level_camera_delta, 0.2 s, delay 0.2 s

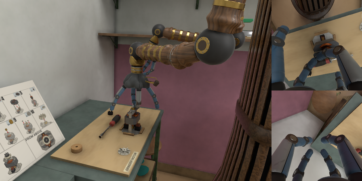R 44 224 1283, -33 91 26, -50 7 -86, 44, tips 0 -32 179, 32 0 179, 0 31 179, -31 0 179. L 11 349 926, 0 100 0, 22 0 -98, 4, tips 0 12 162, 117 0 176, 1 -12 162, -117 0 177. Base. Camera 471, 1 27 96, 100 -4 0

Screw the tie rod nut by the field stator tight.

R500500500500500500501t500500500i500500500m500500500r500500500 L500501500500491500498t500500499i500500500m500501500r500500500 B500500500
